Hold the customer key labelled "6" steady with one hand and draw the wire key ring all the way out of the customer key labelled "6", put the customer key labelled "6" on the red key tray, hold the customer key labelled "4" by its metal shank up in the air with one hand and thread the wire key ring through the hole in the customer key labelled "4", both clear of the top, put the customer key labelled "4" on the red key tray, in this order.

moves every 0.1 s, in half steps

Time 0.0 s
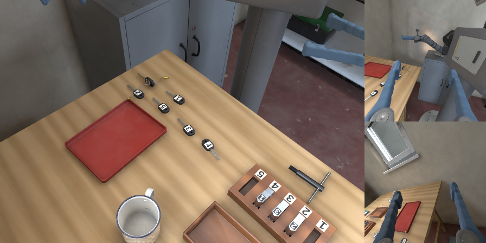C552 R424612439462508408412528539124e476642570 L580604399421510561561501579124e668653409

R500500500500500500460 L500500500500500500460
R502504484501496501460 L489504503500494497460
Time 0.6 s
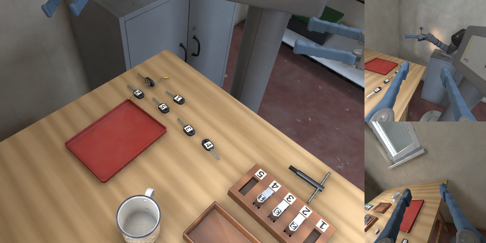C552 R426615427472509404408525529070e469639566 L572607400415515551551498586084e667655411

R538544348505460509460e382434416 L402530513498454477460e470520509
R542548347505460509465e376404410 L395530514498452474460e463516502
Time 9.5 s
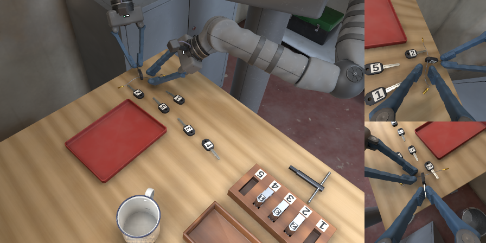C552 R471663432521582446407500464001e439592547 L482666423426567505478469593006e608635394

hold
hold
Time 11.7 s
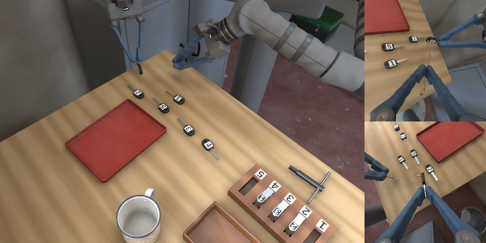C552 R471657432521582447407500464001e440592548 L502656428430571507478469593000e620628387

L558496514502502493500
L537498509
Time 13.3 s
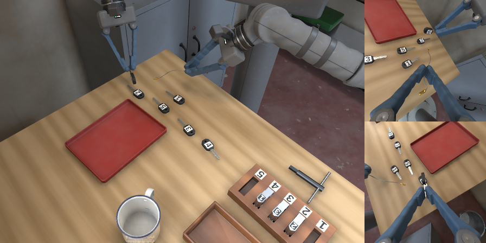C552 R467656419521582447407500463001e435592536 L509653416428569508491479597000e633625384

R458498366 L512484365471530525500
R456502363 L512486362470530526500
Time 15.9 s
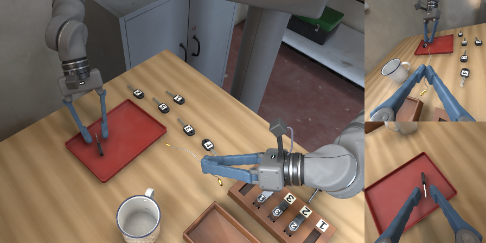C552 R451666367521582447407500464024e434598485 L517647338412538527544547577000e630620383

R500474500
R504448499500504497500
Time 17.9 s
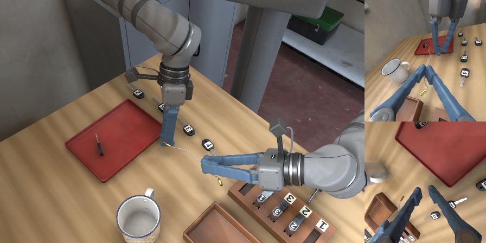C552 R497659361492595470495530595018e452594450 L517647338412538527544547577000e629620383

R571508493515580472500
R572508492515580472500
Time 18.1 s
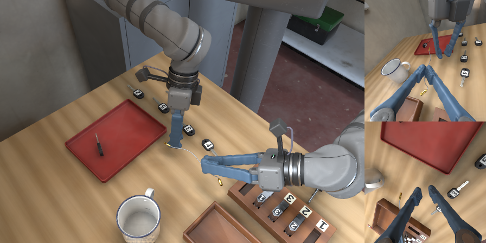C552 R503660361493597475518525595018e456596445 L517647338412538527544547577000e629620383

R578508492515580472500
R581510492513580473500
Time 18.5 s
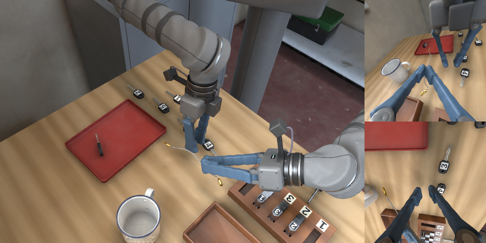C552 R515661359499599485560513579018e465599437 L517647338412538527544547577000e629620383

R578508489512564478500
R571508491509554480500
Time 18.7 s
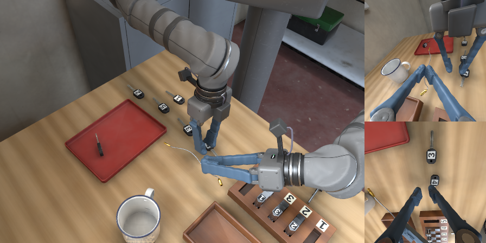C552 R520662359502599487571508570018e470602434 L517647338412538527544547577000e629620383

R555506494506540486500
R540504495505530490500
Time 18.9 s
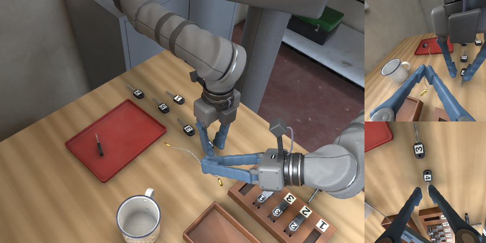C552 R526662358505599489581502559018e473603432 L517647338412538527544547577000e630620383

R524502496
hold
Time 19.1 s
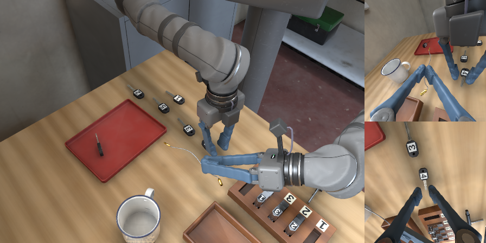C552 R527662358506599490583501555018e474604432 L517647338412538527544547577000e630620383

hold
hold
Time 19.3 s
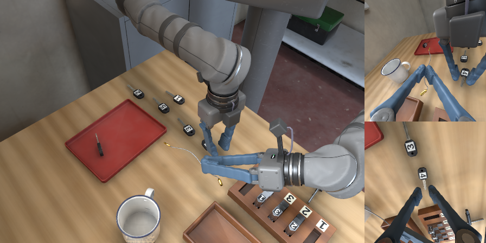C552 R528662358506599490584500555018e475604431 L517647338412538527544547577000e630620383

hold
R500516500
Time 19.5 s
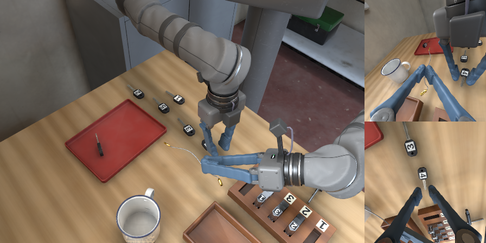C552 R528662358506599490584500555018e475605431 L517647338412538527544547577000e630620383

R501530499499502499500
R501540499
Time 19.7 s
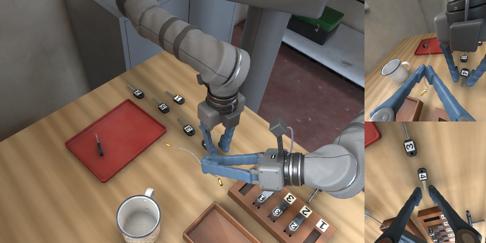C552 R528665358506599490584500554018e475606431 L517647338412538527544547577000e630620383

R501538499
R500530500500500500500
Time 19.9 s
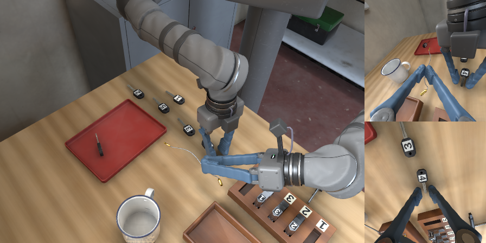C552 R528668357507599489584500554018e475608432 L517647338412538527544547577000e630620383

R500520500
R500512500
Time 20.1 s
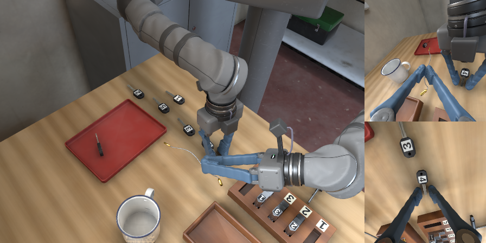C552 R528670357507599490584500554018e475609432 L517647338412538527544547577000e630620383

hold
hold
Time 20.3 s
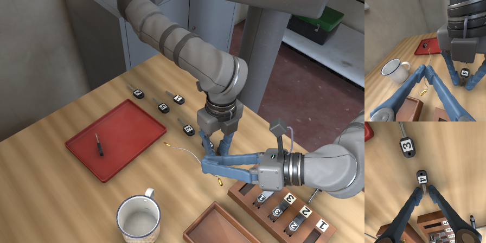C552 R528670357507599490584500554018e475609432 L517647338412538527544547577000e630620383

R500504500500500500491
R500504500500500500491
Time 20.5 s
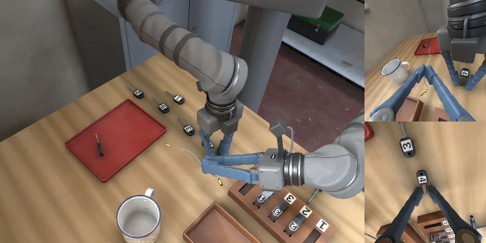C552 R528670357507599490584500554018e475609432 L517647338412538527544547577000e630620383

R500504500500500500491
hold
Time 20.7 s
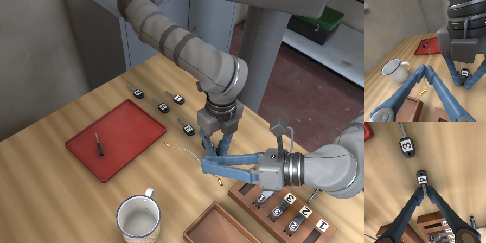C552 R528670357506599490584500554009e475609432 L517647338412538527544547577000e630620383

R499502499500500500491
hold
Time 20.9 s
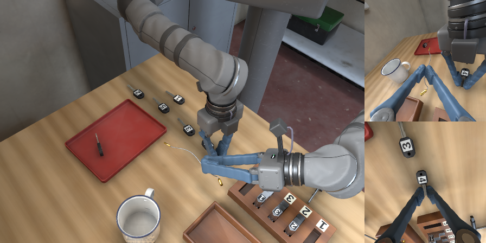C552 R528670357506599490584500554006e475609432 L517647338412538527544547577000e630620383

hold
hold
hold
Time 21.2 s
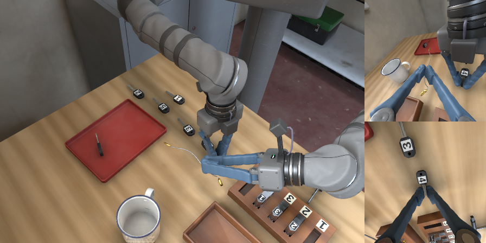C552 R528670357507599490584500554006e475609432 L517647338412538527544547577000e630620383

hold
R500490500
R500478500
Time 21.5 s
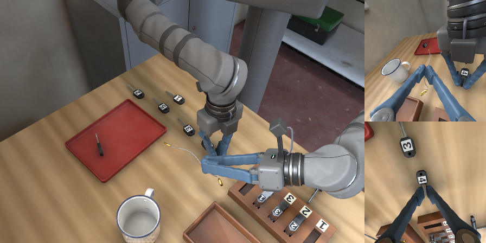C552 R528670357506599490584500554006e475609432 L517647338412538527544547577000e630620383

R500462500
R500456500
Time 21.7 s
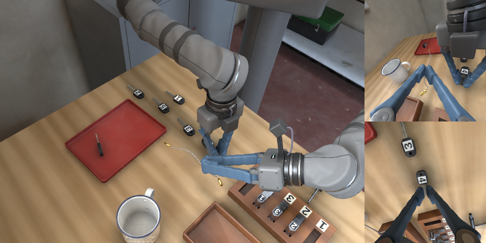C552 R528667357506599489584500554006e475608432 L517647338412538527544547577000e630620383

R500464500
hold
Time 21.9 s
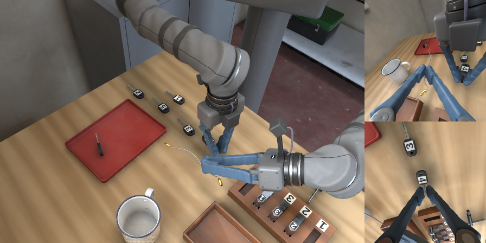C552 R528664357507599490584500554006e475606431 L517647338412538527544547577000e630620383

hold
hold
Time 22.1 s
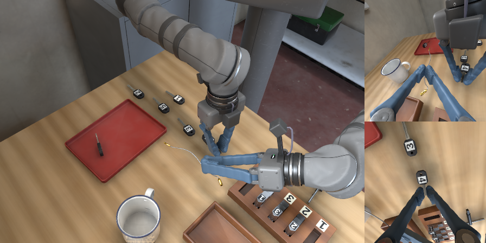C552 R528663357507599490584500554006e475605431 L517647338412538527544547577000e630620383

hold
hold
R489494505494486494500
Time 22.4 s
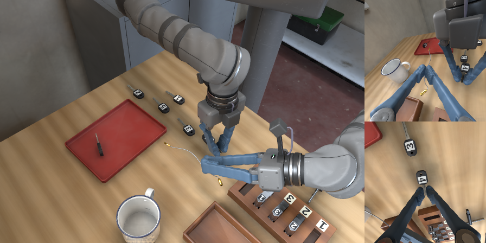C552 R528663357507599490584500554006e475605431 L517647338412538527544547577000e630620383

R476490512488472487500
R458484520481456480500
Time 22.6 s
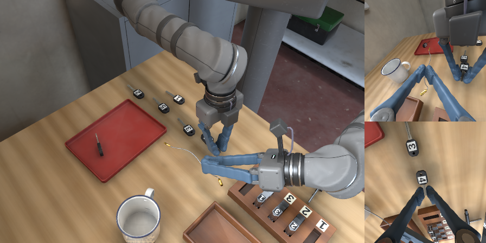C552 R527662358509599488581500559006e472606433 L517647338412538527544547577000e630620383

R448480524475444474500
R441476528471436470500
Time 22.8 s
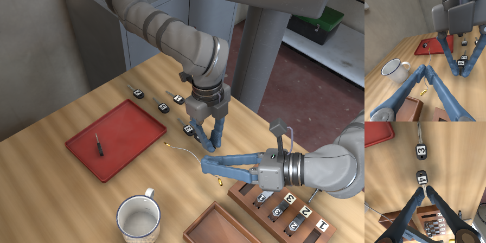C552 R523661360517597484572499569006e465608439 L517647338412538527544547577000e630620383

R438474531467430468500
R437472532464430468500
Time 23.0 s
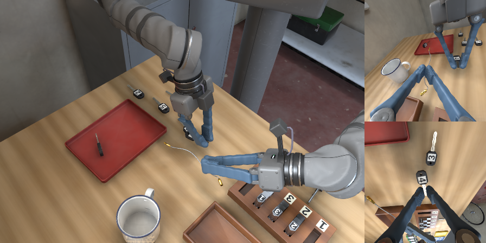C552 R520660361526595481562499579006e458610446 L517647338412538527544547577000e630620383

R435472534461430471500
R433470534457432472500
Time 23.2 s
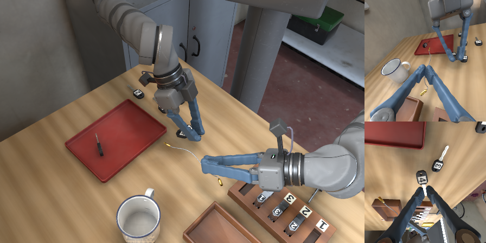C552 R514657365540589478542504591006e452613454 L517647338412538527544547577000e630620383

R433470534453432473500
R431470532448434475500
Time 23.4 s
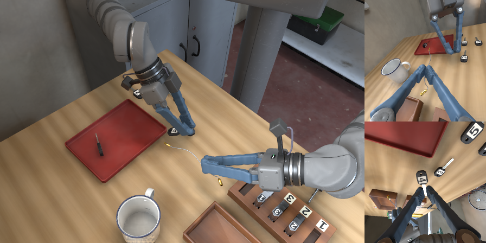C552 R508655367551582476525513596006e448615461 L517647338412538527544547577000e630620383

R433470534444436476500
R433470534441440479500
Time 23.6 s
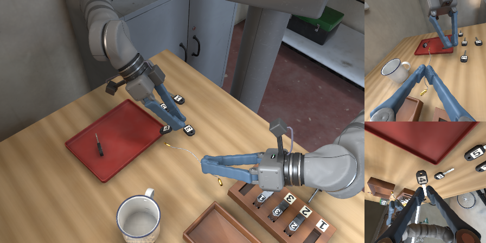C552 R504653369559577475513522597006e445616467 L517647338412538527544547577000e630620383

R433470534437442480500
R431470532434446483500
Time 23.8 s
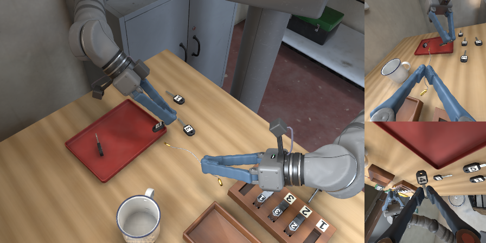C552 R498650373569567473496541591006e442618472 L517647338412538527544547577000e630620383

R431470532431450483500 L499500501
R430470533430454484500 L490500510501498501500
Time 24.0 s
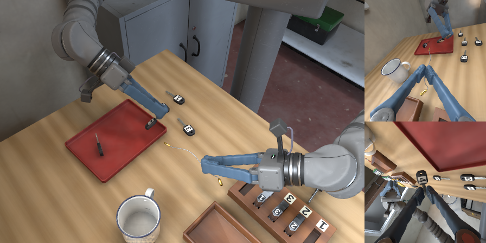C552 R494648374574561472488553584006e441619476 L517647338412538527544547577000e630620383

R433470534425456485500 L481500521506494506500
R433470534424460487500 L468500536510490510500
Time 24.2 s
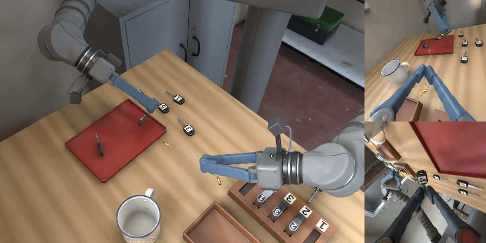C552 R488646377581552471481568571006e440620480 L516647338411538526543547577000e630621383

R435472534424464487500 L458500548515488513500
R440472530430468487500 L447498561518484516500
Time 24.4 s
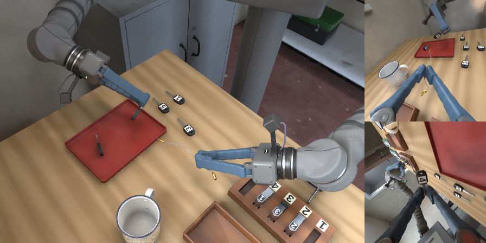C552 R482643380586541471477585548006e440621482 L512647342409534525539545581000e632625384

R446476527438472490500 L440498568521482519500
R457480521451478492500 L442498569521482519500
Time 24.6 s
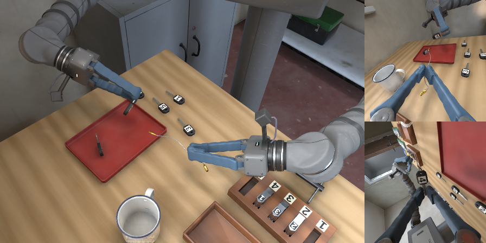C552 R477641383590532471477593530006e440622482 L508647347407529522533542584000e633630386

R468486516463484493500 L443498565519484520500
R481492509476490495500 L452496557517486517500
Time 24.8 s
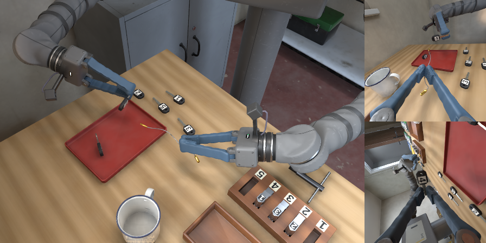C552 R474640384592527472477596518006e440622482 L503647353405523519527539588000e633635389

R491496505 L459498547514488515500
L471498533510490510500
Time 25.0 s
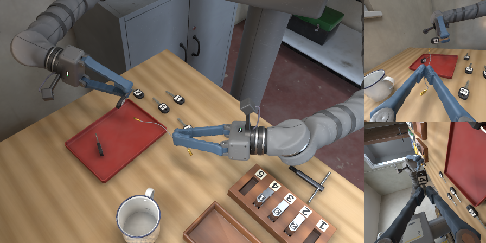C552 R473639385593525473478597512006e441622481 L500647357403518516522536590000e633639391

L481500524507494507500
L490500512
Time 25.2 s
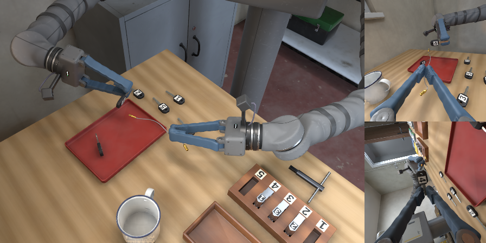C552 R473639385593524473478597512006e441622481 L498647359402516514519535592000e633641392

L496500507503498503500
hold
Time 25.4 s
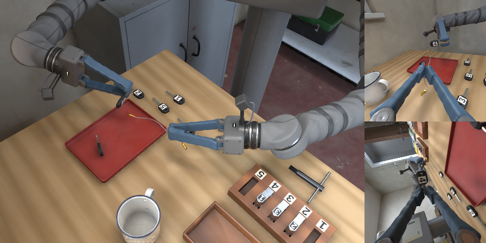C552 R473639385593524473478597512006e441622481 L497647360402515514518534592000e633641393

hold
hold
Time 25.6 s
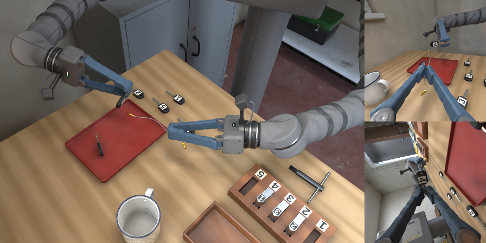C552 R473639385593525473478597512006e441622481 L497647360402514514518534592000e633642393

hold
R497500497 L497500500
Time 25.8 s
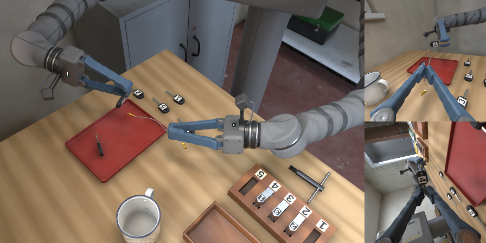C552 R473639385593525473478597512006e441622481 L497647360402514514518534592000e633642393

R497500494500498500500 L494500503
R495500491 L489498505
